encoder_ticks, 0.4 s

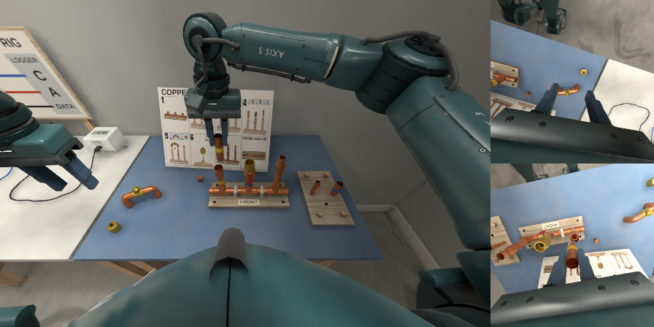R joints 102 7 -87 81 -77 95 -104, 444 40 242, -3 3 -100, 2 100 3, 21. L joints 101 78 -81 127 -76 105 -129, 329 319 240, 1 1 -100, 0 100 1, 52. Torso joints 371. Base. Head -4 46. Camera 110 -6 500, 69 -5 -72, -7 -100 0
3212,2130,1057,2969,1178,3130,862,21,3201,2938,1132,3490,1184,3244,576,52,371,0,0,2048,2003,2572

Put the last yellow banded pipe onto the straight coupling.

3189,2122,1047,2974,1171,3114,873,0,3202,2938,1132,3490,1184,3244,576,52,371,0,0,2048,2002,2572
